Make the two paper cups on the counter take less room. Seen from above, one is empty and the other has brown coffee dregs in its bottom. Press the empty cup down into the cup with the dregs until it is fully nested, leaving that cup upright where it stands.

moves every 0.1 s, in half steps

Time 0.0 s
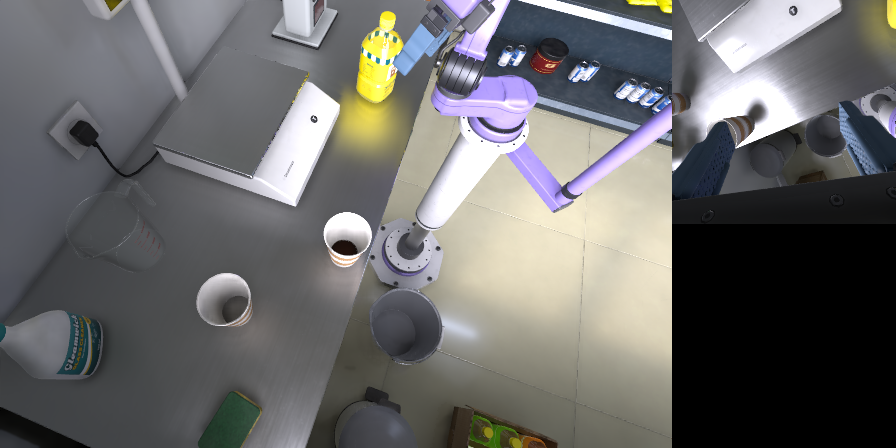C565 R539599372459591496557529577094e592565432

hold
R489500489503494503500
R471500473506482508500
R450498454511470515500
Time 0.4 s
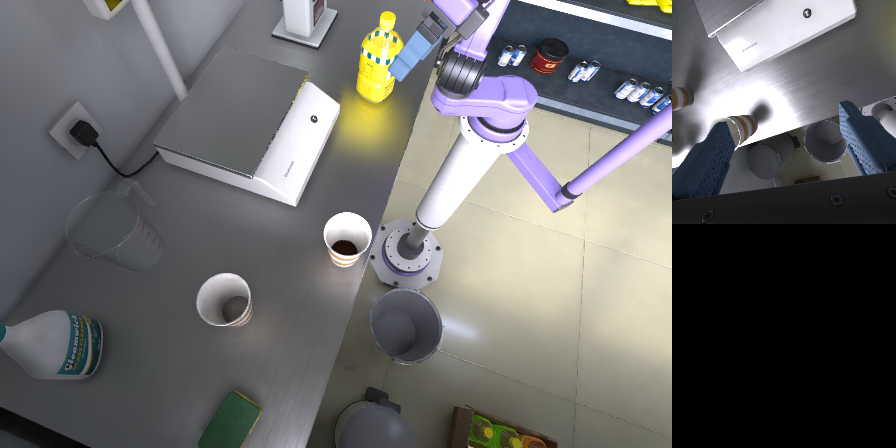C565 R535599368456589495548528583094e591563430

R432496437515460520500
R421496427518454523500
R420498423518450523500
R420496423517450525500
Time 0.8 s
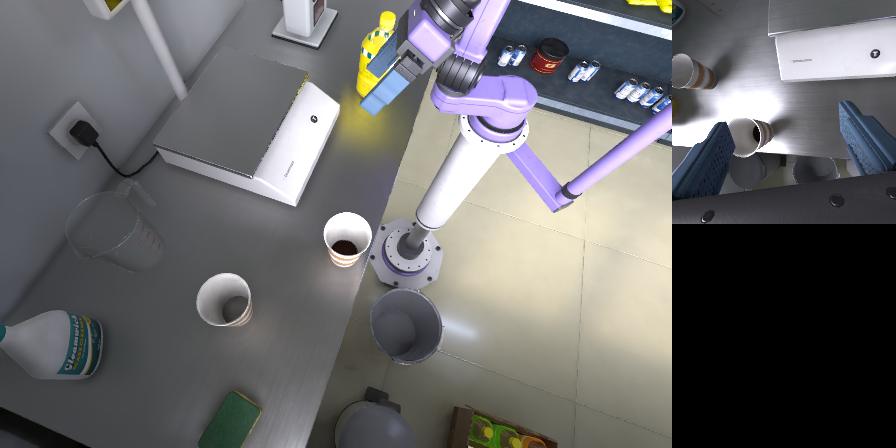C565 R518599352445583489512521597094e585555417

R420496423517450525500
R421496420517450525500
R421496420517450525500
R432496431514456522500
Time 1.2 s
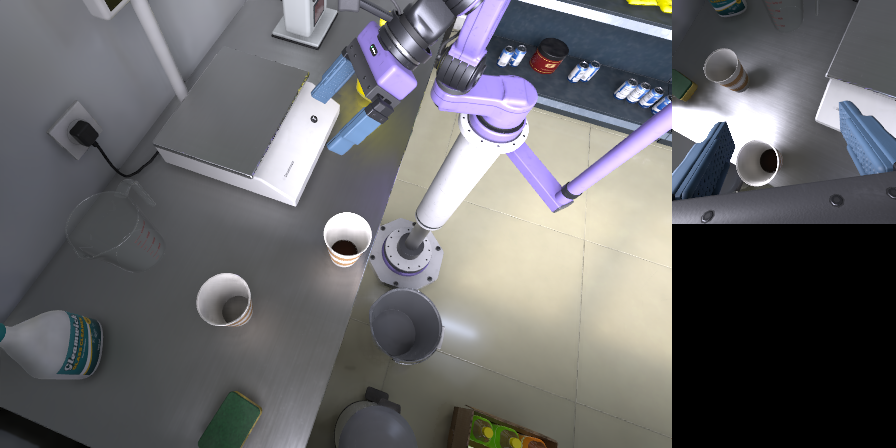C565 R501599334437574478473506596094e577551403

R448496448511468517500
R467496468507480510500
R486496487
hold
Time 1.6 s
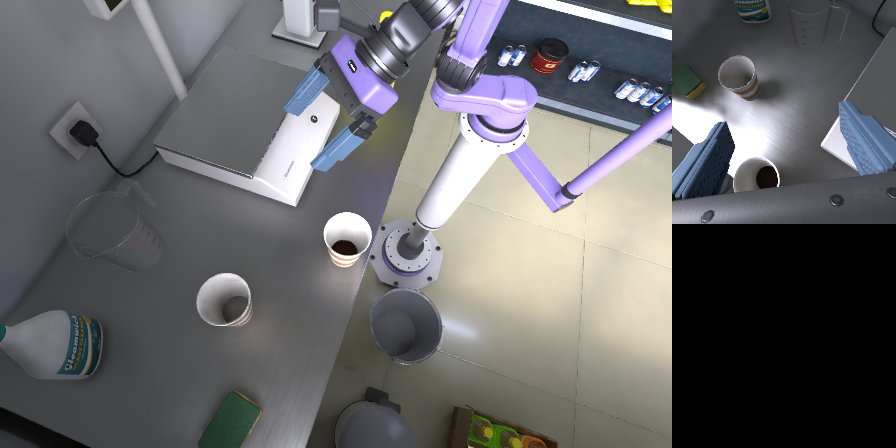C565 R495598329435571473461500592094e573550397

hold
R499502498
R492514486
R481530471
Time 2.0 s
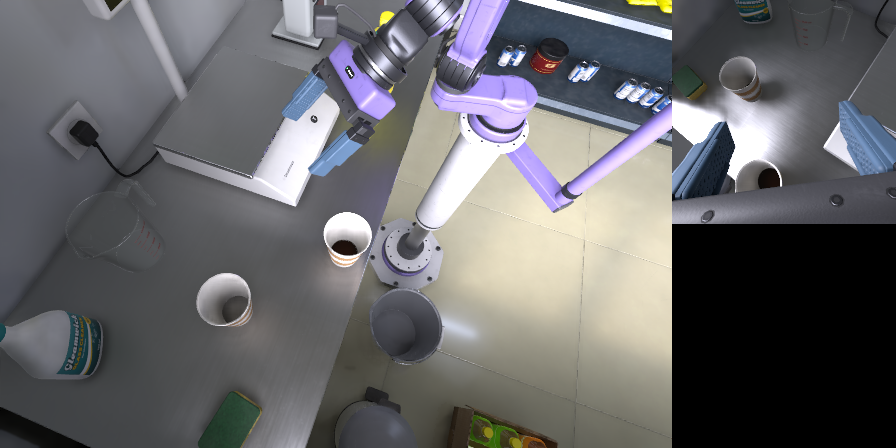C565 R494600327435571473461500592094e572550396

R470546454501500502500
R460558441499502503500
R458564435
R458564435
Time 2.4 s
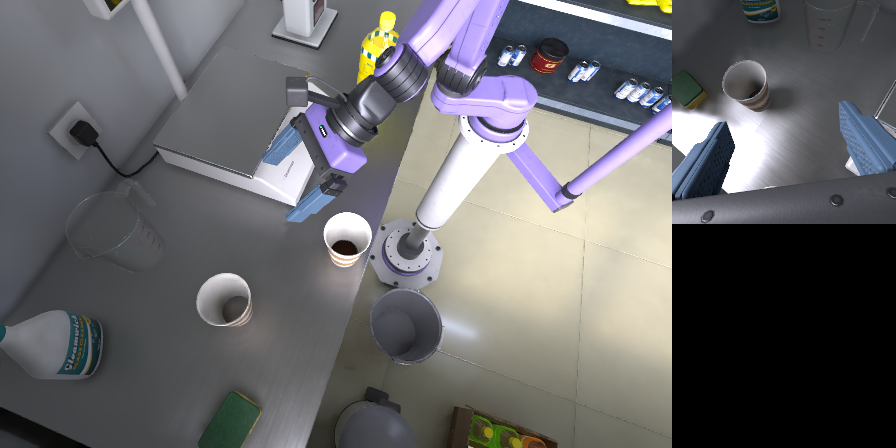C565 R485613314434571473462500593094e563552382

R458564435499502503500
R457564434
R457564434
R455564434499500503500
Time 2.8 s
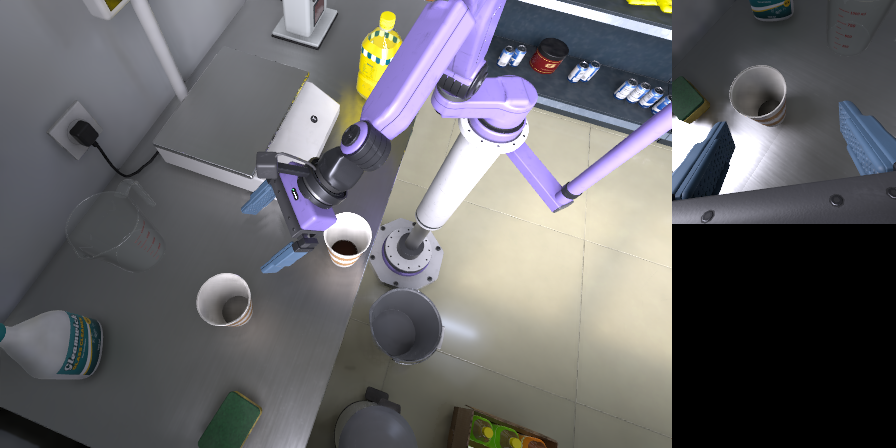C565 R476627299433570474463500593094e552558365

R456564436499502503500
R458562437
R467550449
R476534464499500503500
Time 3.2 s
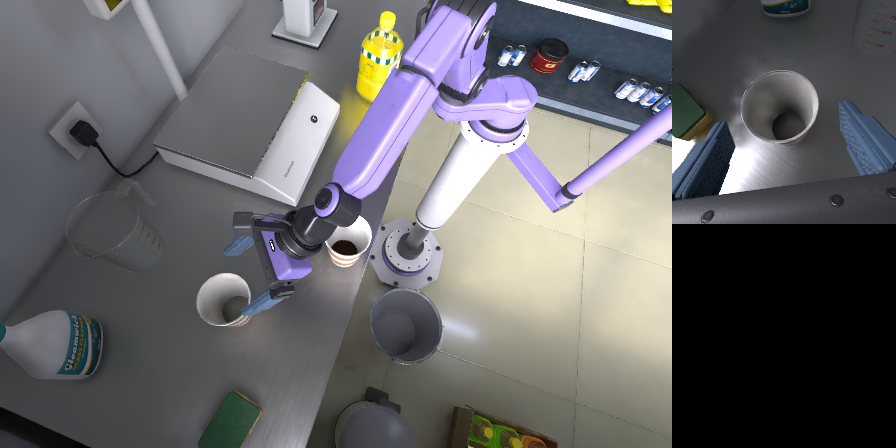C565 R468639287433569474464500593094e543568351

R485516480
R495506493
hold
hold
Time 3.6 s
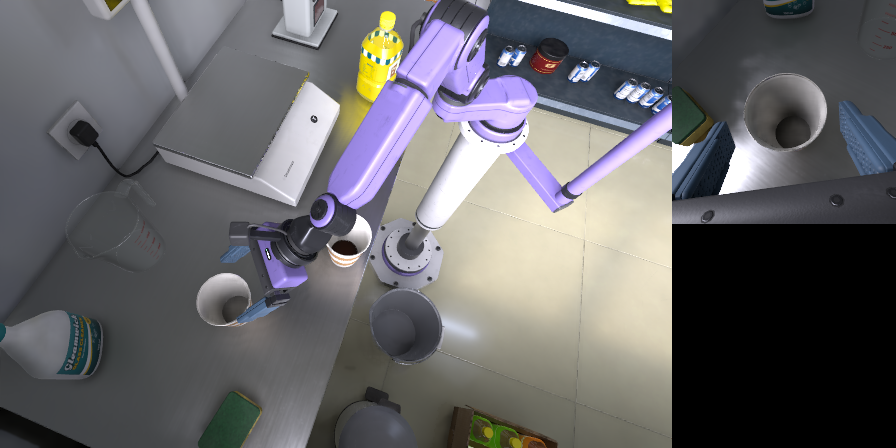C565 R467641286432568474464500593094e542570348

R489510494
R476520490
R471526488
R471528488
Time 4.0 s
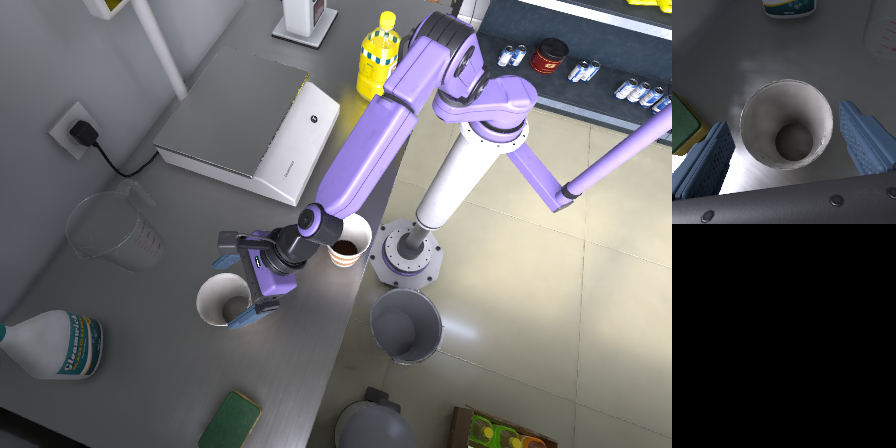C565 R462645284432569474464500593094e539574346

R475526491
R480520493
R490510496
hold
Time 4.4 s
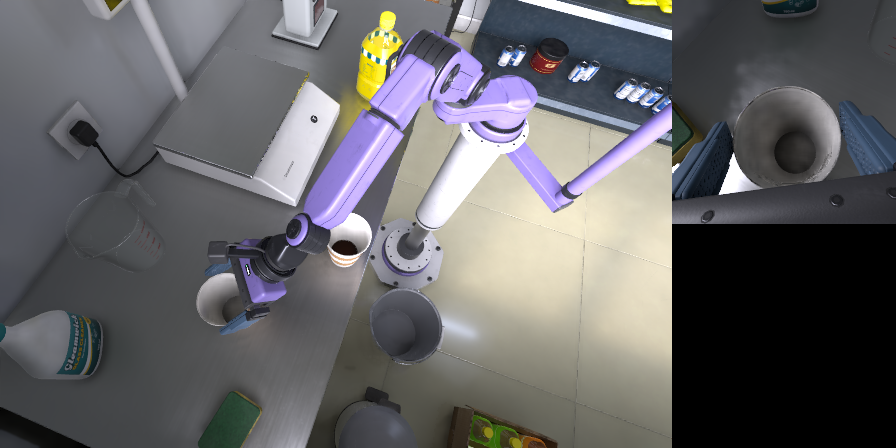C565 R458649283432569474464500593094e535578343

hold
hold
R500500500500500500491
hold
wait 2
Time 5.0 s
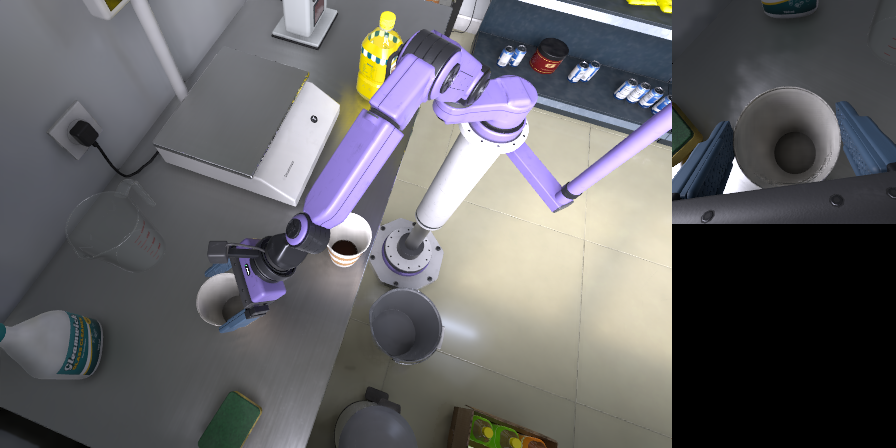C565 R458649283432568474464500593089e535578343

R500496500
R504478500
R510458504
R523436512500498500500
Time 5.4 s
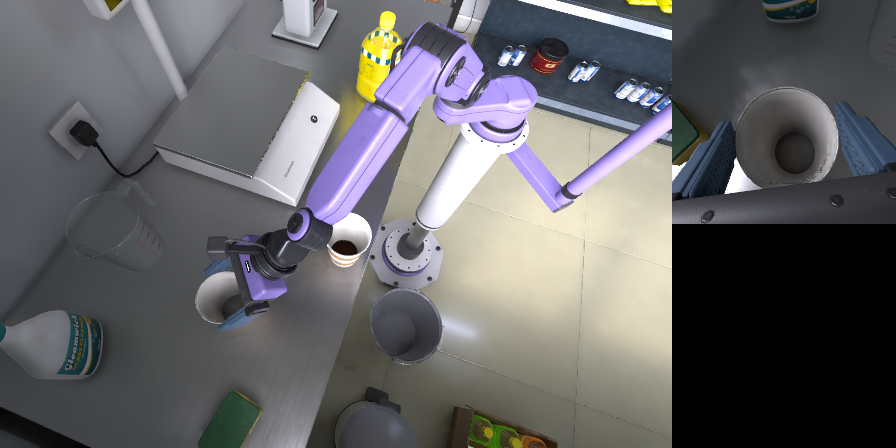C565 R459644283432568474464500593086e537575344

R533422521
R548422527499496498500e541450552
R562430533500494500500
R568440538500494500500
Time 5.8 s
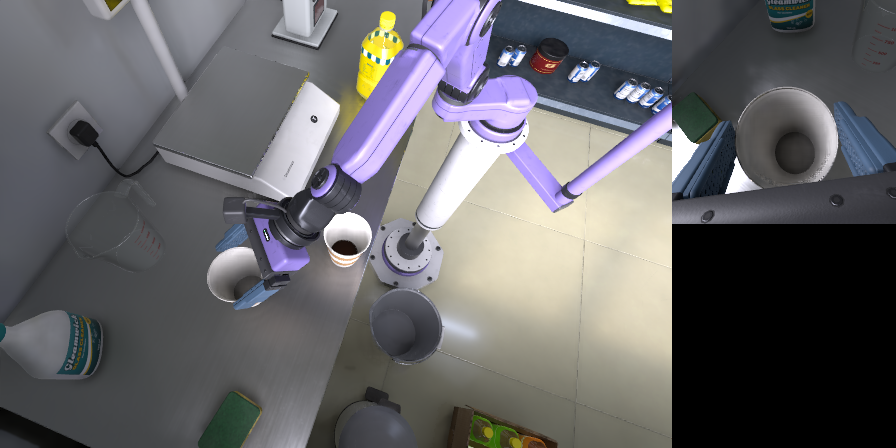C565 R469628289433568471461500592086e546564355

R576452542500494500500
R580462545502494499500
R583470547502496499500
R586480549499496498500
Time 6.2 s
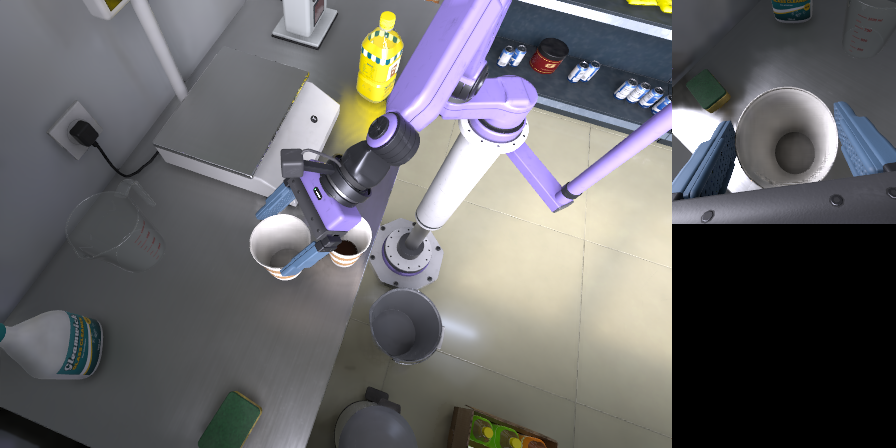C565 R487618298434568469457500590086e558555369

R586486549499494498500
R586494549502494499500
R583500547502496499500
R568506537
